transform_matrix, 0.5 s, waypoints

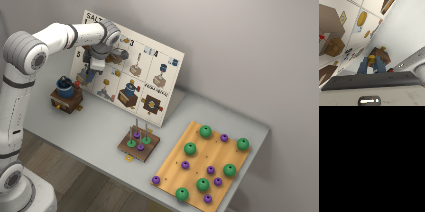R 538 40 115, -22 26 -94, -78 -63 0, 24. Base. Camera -368 -847 1563, 51 33 -79, 56 -83 2
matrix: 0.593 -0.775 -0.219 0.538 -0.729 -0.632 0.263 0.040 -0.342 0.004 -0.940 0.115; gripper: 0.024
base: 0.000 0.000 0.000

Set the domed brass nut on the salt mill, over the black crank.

matrix: 0.828 -0.472 -0.302 0.502 -0.443 -0.881 0.165 0.075 -0.344 -0.003 -0.939 0.195; gripper: 0.000
